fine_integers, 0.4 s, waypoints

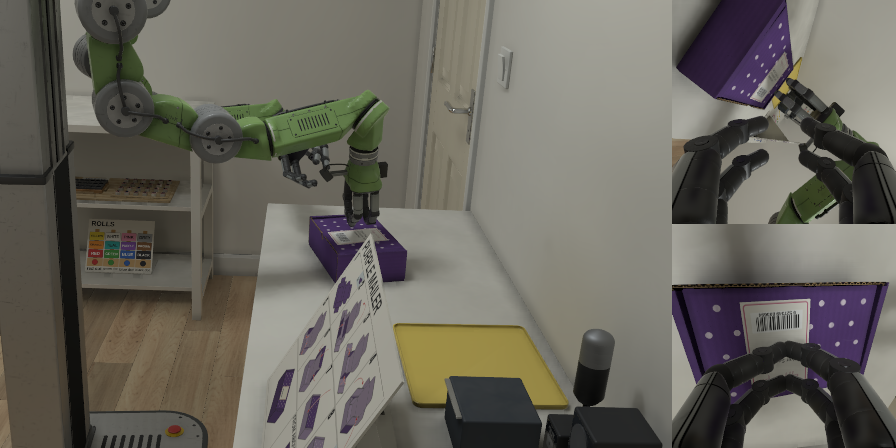R 560 -28 107, 4 22 -97, -18 96 21, 0, tips 19 -3 143, 18 5 146, -18 6 145, -18 -3 144. L 470 121 171, 38 -88 -29, 58 -2 82, 30, tips 18 23 146, 18 -23 147, -18 -23 146, -18 23 146. Base. Camera 304 -1625 689, 12 93 -34, 99 -11 5
55981,-2770,10707,-2738,30462,3411,0,1871,-307,14328,1842,546,14585,-1842,557,14485,-1842,-328,14354,47011,12132,17077,16560,8572,-1014,2953,1841,2276,14627,1842,-2277,14666,-1842,-2270,14631,-1842,2332,14628,0,0,0

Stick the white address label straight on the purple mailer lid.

54085,-2979,8512,-2900,30420,3349,0,1871,1593,13128,1842,-2854,12185,-1842,-2643,12285,-1842,2572,12354,46785,17748,18353,16752,7867,-182,2971,1841,2286,14626,1842,-2328,14659,-1842,-2280,14625,-1842,2345,14624,-19,7,2
